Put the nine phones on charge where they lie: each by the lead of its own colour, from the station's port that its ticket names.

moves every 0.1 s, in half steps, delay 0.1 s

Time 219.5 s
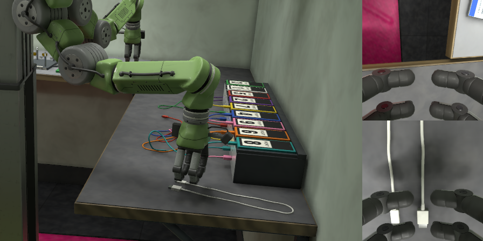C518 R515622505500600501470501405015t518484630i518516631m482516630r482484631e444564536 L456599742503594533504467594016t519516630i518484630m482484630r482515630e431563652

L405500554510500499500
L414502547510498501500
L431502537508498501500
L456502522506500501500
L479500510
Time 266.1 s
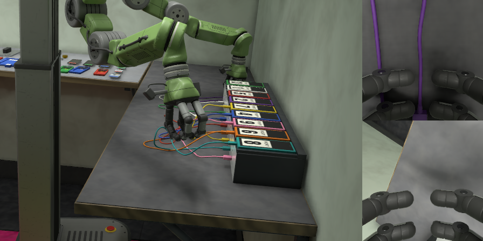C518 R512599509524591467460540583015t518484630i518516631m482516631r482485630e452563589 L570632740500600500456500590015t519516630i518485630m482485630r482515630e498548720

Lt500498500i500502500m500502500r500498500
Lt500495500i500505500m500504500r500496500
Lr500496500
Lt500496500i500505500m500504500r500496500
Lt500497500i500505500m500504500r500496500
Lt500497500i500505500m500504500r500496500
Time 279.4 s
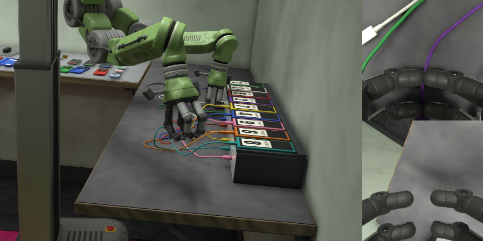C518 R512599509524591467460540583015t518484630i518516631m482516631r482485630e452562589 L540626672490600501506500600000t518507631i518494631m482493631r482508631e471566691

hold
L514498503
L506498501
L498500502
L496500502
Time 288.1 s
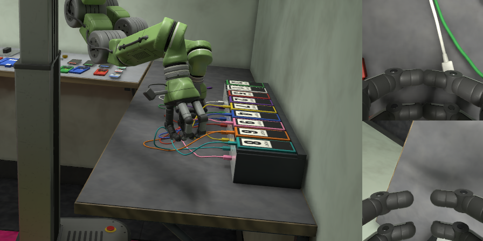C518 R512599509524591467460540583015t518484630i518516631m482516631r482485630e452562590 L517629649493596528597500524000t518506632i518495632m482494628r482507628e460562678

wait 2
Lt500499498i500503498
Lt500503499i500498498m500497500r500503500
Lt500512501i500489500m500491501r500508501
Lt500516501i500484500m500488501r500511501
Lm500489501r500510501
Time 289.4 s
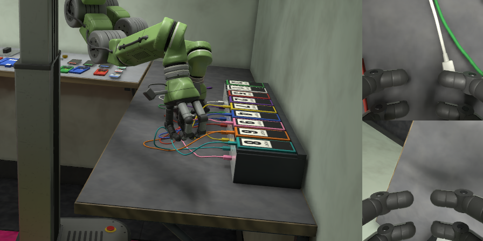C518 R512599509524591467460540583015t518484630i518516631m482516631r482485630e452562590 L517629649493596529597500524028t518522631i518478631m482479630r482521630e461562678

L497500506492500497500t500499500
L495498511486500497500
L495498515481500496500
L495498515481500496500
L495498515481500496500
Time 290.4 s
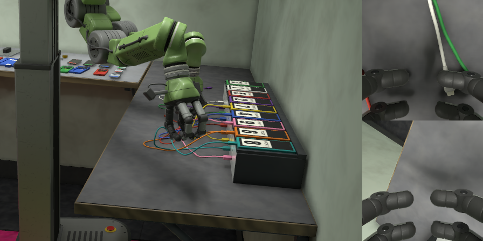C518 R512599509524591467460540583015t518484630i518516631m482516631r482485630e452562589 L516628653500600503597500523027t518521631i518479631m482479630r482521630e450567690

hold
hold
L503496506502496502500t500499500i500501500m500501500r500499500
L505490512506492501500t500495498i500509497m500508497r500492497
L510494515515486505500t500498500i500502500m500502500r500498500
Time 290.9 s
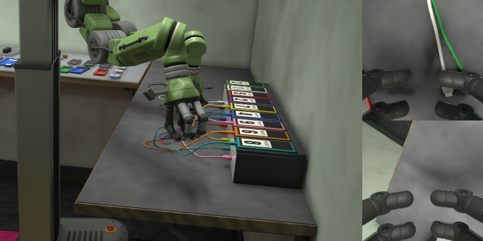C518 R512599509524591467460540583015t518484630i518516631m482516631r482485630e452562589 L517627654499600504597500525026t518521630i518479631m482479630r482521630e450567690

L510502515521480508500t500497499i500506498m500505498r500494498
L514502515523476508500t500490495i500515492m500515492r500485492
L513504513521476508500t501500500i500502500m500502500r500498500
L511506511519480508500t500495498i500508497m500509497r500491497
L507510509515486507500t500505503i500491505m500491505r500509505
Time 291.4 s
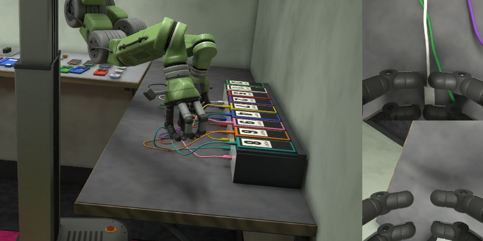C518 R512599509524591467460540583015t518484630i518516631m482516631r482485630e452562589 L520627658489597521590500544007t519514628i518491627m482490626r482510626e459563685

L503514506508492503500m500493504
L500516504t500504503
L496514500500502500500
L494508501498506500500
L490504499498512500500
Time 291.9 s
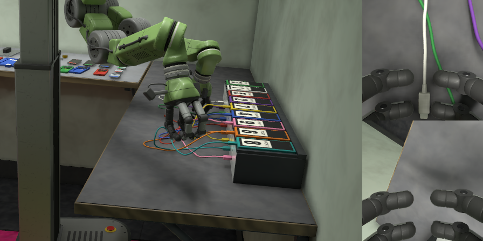C518 R512599509524591467460540583015t518484630i518516631m482516631r482485630e452562590 L521630659486595526588500547018t518517631i518483630m482483631r482517630e464562682

L487502495500516500500
L483502494500520500500r500500501
L481502496500522500500
L480502496500524500500
L480502496500524498500
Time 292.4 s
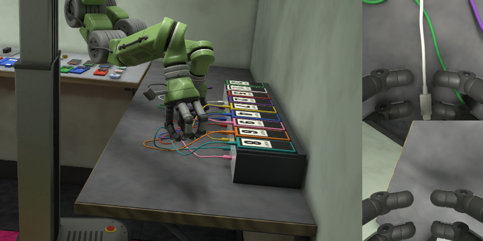C518 R512599509524591467460540583015t518484630i518516631m482516631r482485630e452562589 L517630658491596528595500531018t518517631i518483630m482483631r482518631e460563682

L478502496500524500500
L478502496500524500500
L482502500500522500500
L486502499500518500500
L490502501500510500500
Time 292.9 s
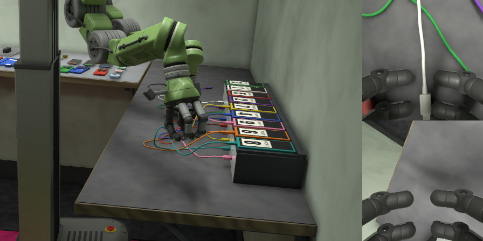C518 R512599509524591467460540583015t518484630i518516631m482516631r482485630e452562589 L512630657497596529600500510018t518517631i518483630m482483631r482518631e453564684

Lr500500499
hold
hold
hold
hold
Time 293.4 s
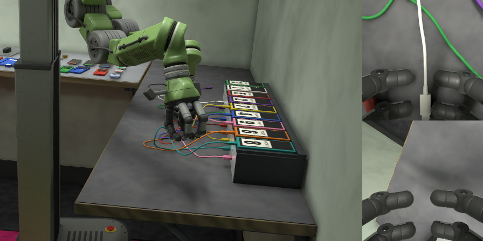C518 R512599509524591467460540583015t518484630i518516631m482516631r482485630e452562589 L512630656498596529600500507018t518517631i518483630m482483631r482517630e452564685

L499502506492500499500e493496511
L497504512484498500500
L496506519478496498500
L496508520474496497500
L496506520474496497500
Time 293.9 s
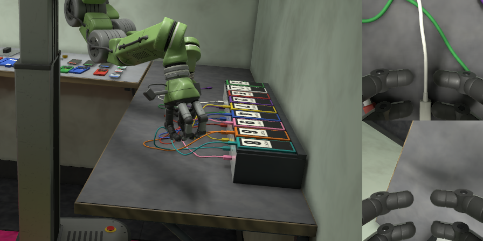C518 R512599509524591467460540583015t518484630i518516631m482516631r482485630e452562590 L511631659498599517600500509018t518517631i518483630m482483631r482518630e449565689

L496506517476498496500
L497506510484498498500
L497508506
L498506504498500500500
hold
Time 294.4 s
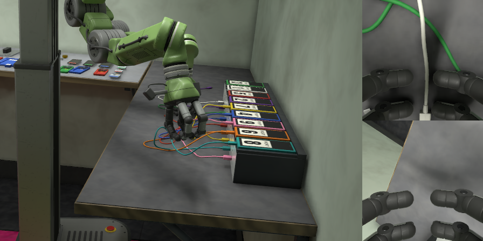C518 R512599509524591467460540583015t518484630i518516631m482516631r482485630e452562589 L511632661500600502599500511018t518517631i518483630m482483630r482517630e442568695

L498504502
hold
Lt500497500i500503500m500502500r500498500
Lt500495500i500505500m500505500r500496500
hold
Lt500496500i500505500m500505500r500496500
Lt500497500i500505500m500504500r500496500
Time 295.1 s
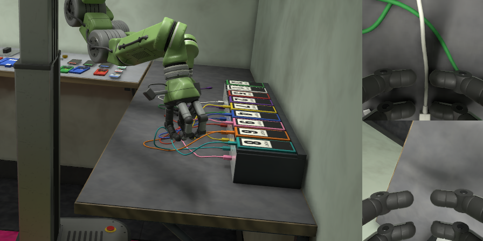C518 R512599509524591467460540583015t518484630i518516631m482516631r482485630e452562590 L511632661500600501599500511010t518513631i518487630m482486630r482515630e442568696

Lt500497500i500505500m500504500r500496500
Lt500497500i500505500m500504500r500496500
Lt500496500i500505500m500504500r500496500
Li500505500m500504501r500496501
Lt500496500i500505500m500502501r500498501
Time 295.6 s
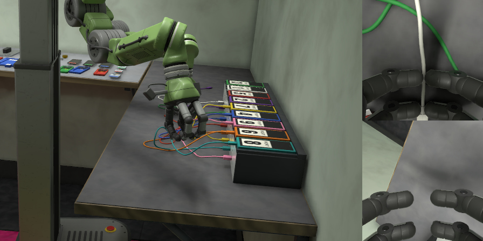C518 R512599509524591467460540583015t518484630i518516631m482516631r482485630e452562590 L511632661500600501599500511000t518509631i518493631m482491630r482510630e442568696

Lt500495499i500506499m500499500r500501500
Lt500499499i500502499m500501499r500498499
Lt500496496i500507495m500507496r500493496
hold
hold
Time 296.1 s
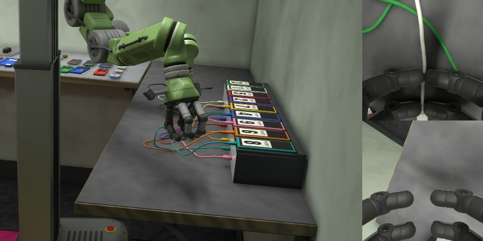C518 R512599509524591467460540583015t518484630i518516631m482516631r482485630e452562590 L511632661500600501599500511000t518508631i518494631m482492631r482509631e442568695

hold
Lt500496498
hold
L498502502
L498496502
L498488502
L498482500
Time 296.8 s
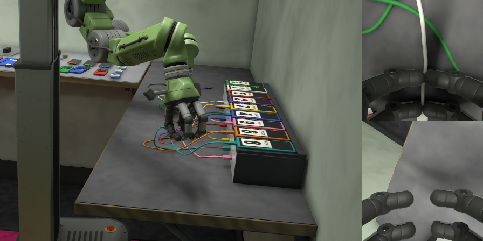C518 R512599509524591467460540583015t518484630i518516631m482516631r482485630e452562589 L511631661500600501599500511000t518508631i518494631m482493630r482508630e442568696

L498480500
L498478500
L498480502
hold
L498498502
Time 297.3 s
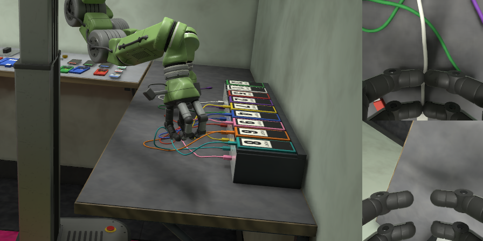C518 R512599509524591467460540583015t518484630i518516631m482516631r482485630e452562590 L511625661500600501599500511000t518508631i518494631m482493630r482508630e442566696

hold
hold
L500486502498486500500
L503466506498470500500
L505450510498458498500
L507442511498448500500
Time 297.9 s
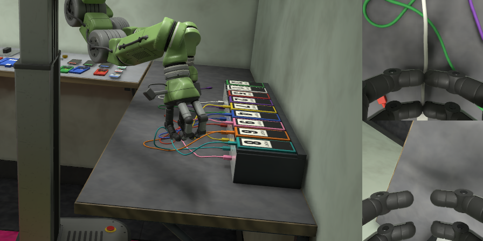C518 R512599509524591467460540583015t518484630i518516631m482516631r482485630e452562590 L512620662500600500597500525000t518508631i518494631m482493630r482508630e443565696

L507434511498442500500
L509434511498442500500
L514442517498442498500
L520452522498442498500
L527470533498442500500
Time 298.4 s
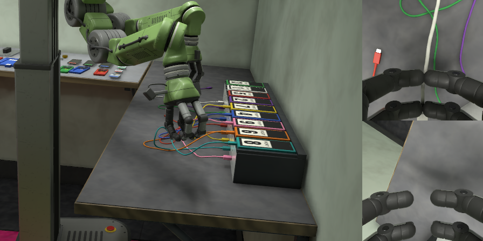C518 R512599509524591467460540583015t518484630i518516631m482516631r482485630e452562590 L515603665502600498570500572000t518508631i518494631m482493630r482508630e445561696

L536490543500442500500
L543506548500442498500e526502503
L545516548500442496500e524504504
L545526544500452496500
L540532538500462498500
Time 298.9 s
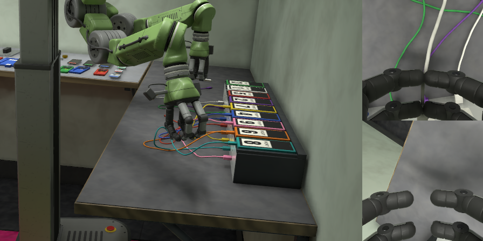C518 R512599509524591467460540583015t518484630i518516631m482516631r482485630e452562589 L526603677504600499522501598000t518508631i518494631m482493630r482508630e451561696

L537532529500476498500
L532532519500490498500
L525524512
L519514504500498498500
hold
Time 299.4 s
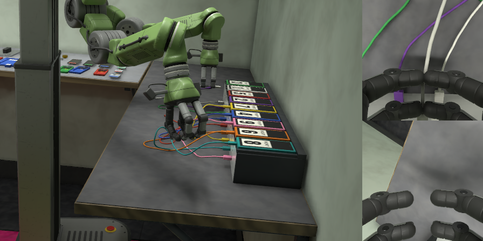C518 R512599509524591467460540583015t518484630i518516631m482516631r482485630e452562589 L536610682504600499507501600000t518508631i518494631m482493630r482508630e458564697

hold
hold
hold
hold
L504502502502502500500
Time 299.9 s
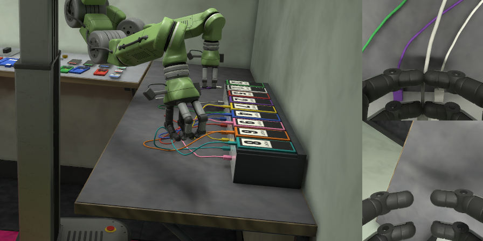C518 R512599509524591467460540583015t518484630i518516631m482516631r482485630e452562589 L536610682505600499506501600000t518508631i518494631m482493630r482508630e459564696

L510500501
L512500499502500502500
L510500499
L506502501
L506500501
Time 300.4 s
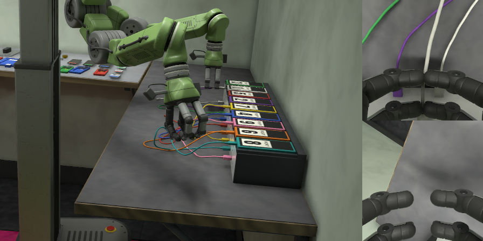C518 R512599509524591467460540583015t518484630i518516631m482516631r482485630e452562589 L539610682504600501507499600000t518508631i518494631m482493630r482508630e462563696

L506502501
L508502501
L512500501t500495497i500508496m500507496r500493496
L516500500i500507497m500506497r500494497
L520500502i500508495m500507496r500493496
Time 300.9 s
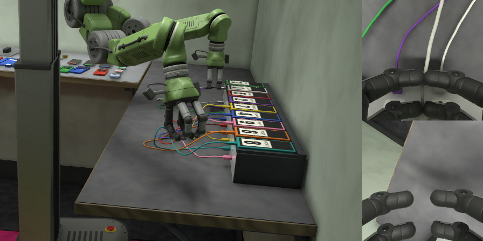C518 R512599509524591467460540583015t518484630i518516631m482516631r482485630e452562589 L541610682503600500507499600000t518508631i518494631m482493630r482508630e464563695

L520498502i500508495m500508496r500492496
L514498501t500494496i500509494m500509495r500491495
L506500501i500510494
L498500502t500493496i500511493m500510494r500490494
L492500503m500511494r500489494
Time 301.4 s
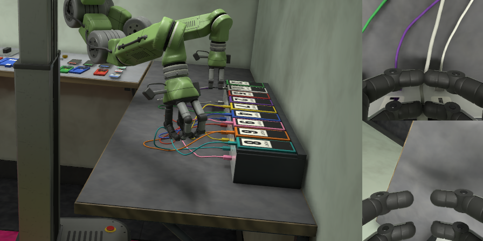C518 R512599509524591467460540583015t518484630i518516631m482516631r482485630e452562589 L542610682504600500507499600000t518508631i518495631m482493631r482508630e466563695

L492500501t500492495i500512492m500512493r500488493
L492500501i500513492r500487493
Lt500491495i500514491m500513492r500487492
Lt500491494i500515490m500514491r500486491
Lt500490494m500515490r500485490
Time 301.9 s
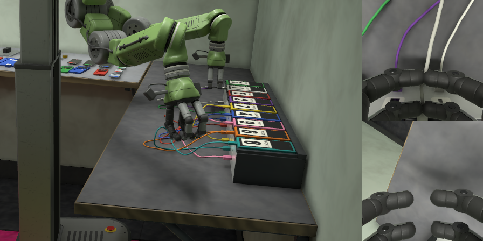C518 R512599509524591467460540583015t518484630i518516631m482516631r482485630e452562589 L542610682504600501507499600000t518507630i518494631m482493631r482508631e464563695

Li500516489
Lt500489493i500517488m500516489r500484489
Li500518487m500517488r500483488
Lt500492494i500514489m500514490r500486490
Lt500500498i500503495m500504496r500496496
Lt500507500i500493498m500494499r500505499
Lt500509501i500490499m500492500r500508500
Lt500509502i500490501m500491501r500508501
Lt500504501i500494501m500495501r500505501
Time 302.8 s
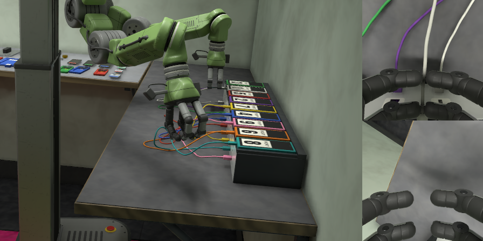C518 R512599509524591467460540583015t518484630i518516631m482516631r482485630e452562589 L541610682504600500507499600007t518512630i518490629m482489630r482511630e464563695

Lt500501500
Li500500501
L498500502t500499500i500501500
L496496502
L492484503
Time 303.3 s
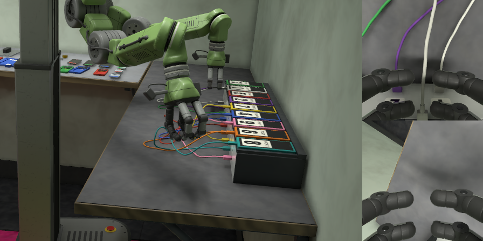C518 R512599509524591467460540583015t518484630i518516631m482516631r482485630e452562589 L541610682504600500507499600016t518516631i518484631m482484631r482516631e464563695

L486472503
L477464512500494500500
L472460527500484500500
L471470549500468502500
L471484571498454502500
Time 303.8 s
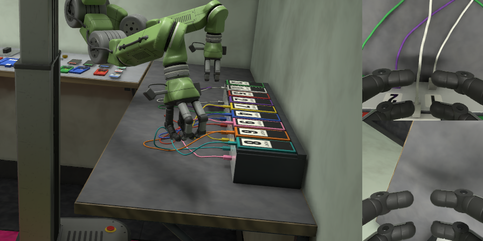C518 R512599509524591467460540583015t518484630i518516631m482516631r482485630e452562589 L537602685504600501501499600015t518516631i518485631m482484631r482516631e461560697

L472496583498448502500
L475500589498444502500
L475502591500442504500
L473502589500442504500
L474508585500444502500e488494519
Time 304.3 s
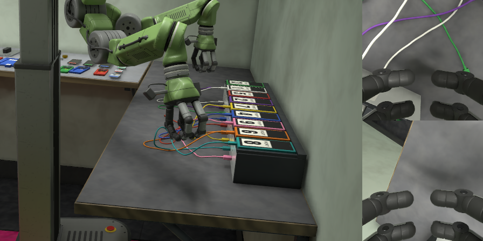C518 R512599509524591467460540583015t518484630i518516631m482516631r482485630e452562589 L530599706502600501454500589015t518516631i518485631m482484631r482516631e456561703

L475516577498450502500e490496517
L482532558500464502500e489508513
L487554535500478500500
L494570517500488500500
L499576506
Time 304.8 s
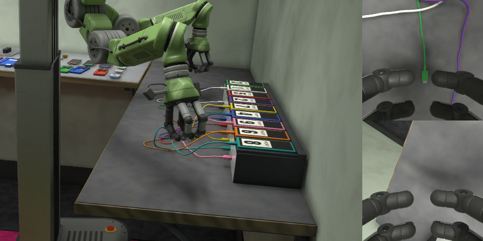C518 R512599509524591467460540583015t518484630i518516631m482516631r482485630e452562589 L525606724500600500423500564015t518516631i518485631m482484631r482516631e452564707

L500570500
L498558500
L498536500
hold
hold
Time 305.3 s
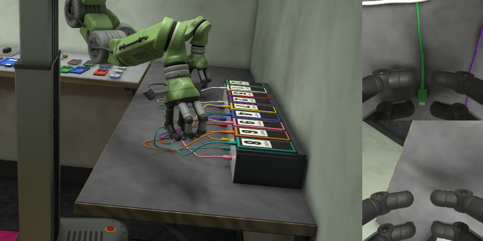C518 R512599509524591467460540583015t518484630i518516631m482516631r482485630e452562589 L525622725500600500422500562015t518516631i518485631m482484631r482516631e451572707

L496514498
L496526498
L496532498
L496534498
L496530498
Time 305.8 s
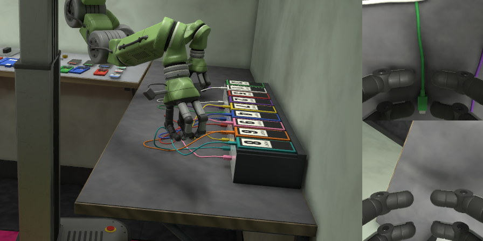C518 R512599509524591467460540583015t518484630i518516631m482516631r482485630e452562589 L525627724500600500422500562015t518516631i518485631m482484631r482516631e450573706

L498524500
L498516500
L498510500
hold
hold
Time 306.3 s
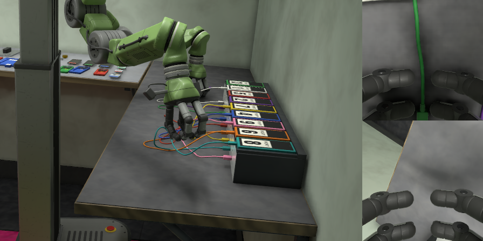C518 R512599509524591467460540583015t518484630i518516631m482516631r482485630e452562589 L524632724500600500422500562015t518515631i518485631m482484631r482516631e449575706

Lt500495500i500505500m500505500r500495500
hold
Li500505500m500505500r500495500
Lt500497500i500505500m500505500r500495500
Lt500497500i500505500m500505500r500495500
Lt500497500i500505500m500505500r500495500
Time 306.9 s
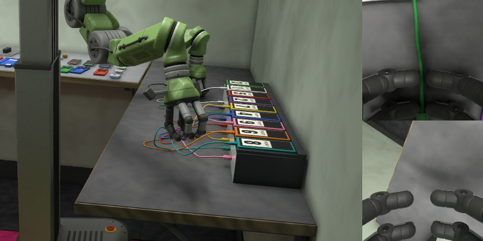C518 R512599509524591467460540583015t518484630i518516631m482516631r482485630e452562589 L524632724500600500422500562005t518510630i518490631m482490631r482511631e449575706

Lt500496500i500505500m500505500r500495500
Lt500496500i500505500m500500499r500500499
Lt500495500i500506500
Lt500499499i500502499m500502499r500498499
Lt500496497i500506496m500507497r500493497
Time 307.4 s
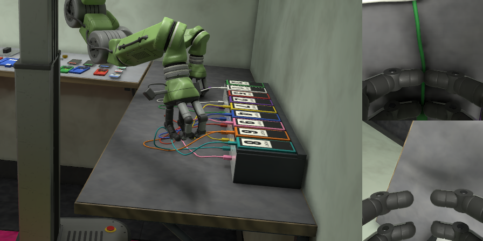C518 R512599509524591467460540583015t518484630i518516631m482516631r482485630e452562589 L524632724501600500422500563000t518507632i518494632m482491631r482509631e449575706

Li500507495
hold
hold
Lt500496497m500507496r500493496
Lt500495497i500508495m500508496r500492496
L498500502t500494496i500509494m500509495r500491495
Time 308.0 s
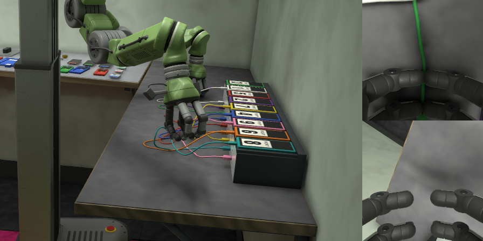C518 R512599509524591467460540583015t518484630i518516631m482516631r482485630e452562589 L524632724500600500422500562000t518508631i518494631m482493631r482508631e449575706

L496494502i500510494m500510495r500490495
L498486500m500510494r500490494
L498480500t500493495i500511493m500511493r500489493
L498478500t500492495i500512493m500512493r500488493
L498480500i500513491m500513492r500487492
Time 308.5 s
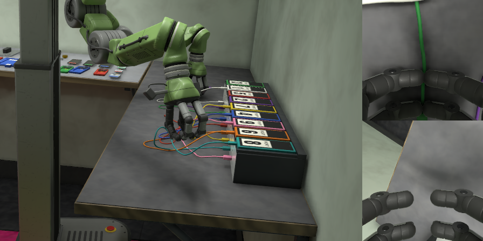C518 R512599509524591467460540583015t518484630i518516631m482516631r482485630e452562589 L524629724501600500422500562000t518507631i518494631m482493631r482508631e449574706

L498484502t500491494
L498494500
hold
hold
hold
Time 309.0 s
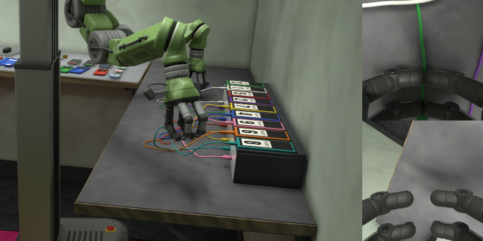C518 R512599509524591467460540583015t518484630i518516631m482516631r482485630e452562589 L524625724500600500422500562000t518507631i518494631m482493631r482508631e450573706

L500482498500512502500t500489492i500517488m500517488r500483488
L501460494498528502500t500488492i500518487m500518488r500482488
L503440490498542502500t500488491i500519486m500519487r500481487
L503428486498550502500
L504424481496556504500t500487490i500520485m500520486r500480486
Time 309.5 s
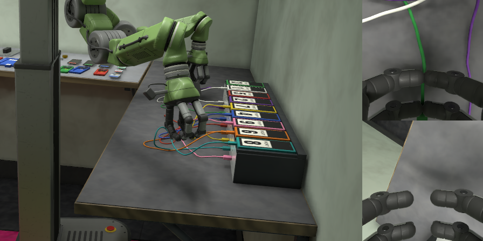C518 R512599509524591467460540583015t518484630i518516631m482516631r482485630e452562589 L525615722499600500439500579000t518507631i518494631m482493631r482508631e451569706

L508430477496558504500i500521484m500521485r500479485
L513452467498558504500t500486490
L517476452500558504500t501486489i500522483m500522484r500478484
L525504443500550504500t501485489m500523483r500477483
L529524443498542502500t500485488i500523481m500523482
